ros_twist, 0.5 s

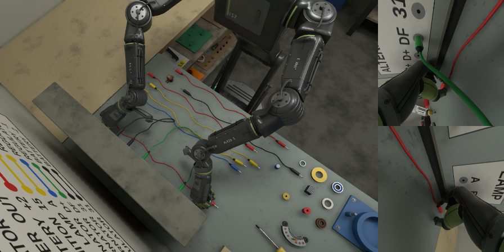R 669 -255 13, 3 -64 -77, 100 3 1, 22, tips 14 21 124, 15 73 125, 6 43 74, -10 40 67, -21 39 59. L 667 294 13, -1 64 -76, -100 -3 -1, 9, tips 14 -29 124, 15 -63 125, 7 -44 74, -10 -40 66, -21 -39 59. Base. Camera 732 302 922, -26 -27 -93, -64 77 -5

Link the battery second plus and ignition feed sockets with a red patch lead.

right_twist: {linear: {x: 0.003, y: -0.001, z: -0.003}, angular: {x: 0.00, y: 0.00, z: 0.00}}
right_gripper: {position: 0.013}
right_thumb: {thumb_x: -0.001, thumb_y: 0.013, thumb_z: 0.001}
right_index: {index_x: 0.000, index_y: -0.035, index_z: 0.002}
right_middle: {middle_x: 0.000, middle_y: 0.000, middle_z: 0.000}
right_ring: {ring_x: 0.000, ring_y: 0.000, ring_z: 0.000}
right_little: {little_x: 0.000, little_y: 0.000, little_z: 0.000}
left_twist: {linear: {x: 0.002, y: 0.000, z: -0.001}, angular: {x: 0.00, y: 0.00, z: 0.00}}
left_gripper: {position: 0.000}
left_thumb: {thumb_x: 0.001, thumb_y: -0.016, thumb_z: 0.001}
left_index: {index_x: 0.002, index_y: 0.015, index_z: 0.001}
left_middle: {middle_x: 0.000, middle_y: 0.000, middle_z: 0.000}
left_ring: {ring_x: 0.000, ring_y: 0.000, ring_z: 0.000}
left_little: {little_x: 0.000, little_y: 0.000, little_z: 0.000}
cmd_vel: {linear: {x: 0.001, y: 0.000}, angular: {z: 0.001}}
